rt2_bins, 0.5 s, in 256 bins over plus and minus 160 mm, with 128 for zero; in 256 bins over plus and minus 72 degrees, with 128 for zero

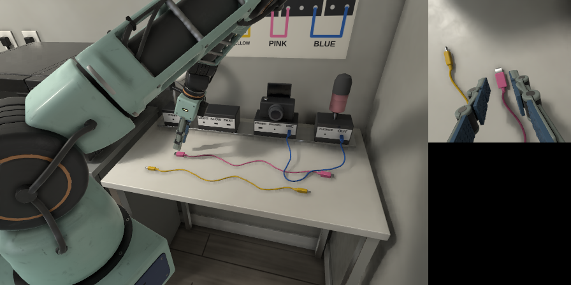R 476 220 64, -11 34 -94, 95 32 0, 34. Camera -31 -291 539, 66 49 -57, 55 -83 -6

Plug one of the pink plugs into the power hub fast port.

0 127 127 99 128 128 128 192
